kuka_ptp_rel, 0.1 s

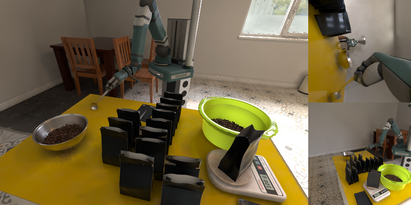R joints -23 28 138 -63 -33, 552 207 133, 74 -4 -67, 50 69 52, 0, tips 15 40 123, 21 52 125, 4 51 125. Torso joints 489. Camera 728 980 487, -45 -74 -50, -86 51 3

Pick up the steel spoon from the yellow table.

PTP_REL {A1 -0.34, A2 0.75, A3 0.51, A4 -1.20, A5 0.36}
